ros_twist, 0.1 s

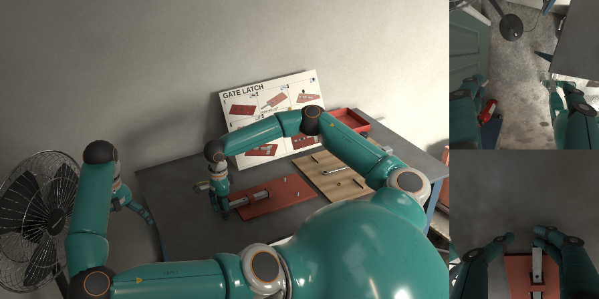R 491 89 33, -1 0 -100, 99 -13 -1, 30, tips 0 -24 145, 12 23 147, -12 23 147. L 399 422 207, 0 0 -100, 0 -100 0, 126, tips 0 75 145, 12 -74 147, -12 -74 147. Base. Camera -406 544 942, 73 -40 -55, -51 -86 -7

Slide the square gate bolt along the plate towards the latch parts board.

right_twist: {linear: {x: -0.017, y: -0.121, z: 0.002}, angular: {x: 0.00, y: 0.00, z: 0.00}}
right_gripper: {position: 0.030}
right_thumb: {thumb_x: 0.000, thumb_y: 0.000, thumb_z: 0.000}
right_index: {index_x: 0.000, index_y: 0.000, index_z: 0.000}
right_middle: {middle_x: 0.000, middle_y: 0.000, middle_z: 0.000}
left_twist: {linear: {x: 0.000, y: 0.000, z: 0.000}, angular: {x: 0.00, y: 0.00, z: 0.00}}
left_gripper: {position: 0.126}
left_thumb: {thumb_x: 0.000, thumb_y: 0.000, thumb_z: 0.000}
left_index: {index_x: 0.000, index_y: 0.000, index_z: 0.000}
left_middle: {middle_x: 0.000, middle_y: 0.000, middle_z: 0.000}
cmd_vel: {linear: {x: 0.000, y: 0.000}, angular: {z: 0.00}}
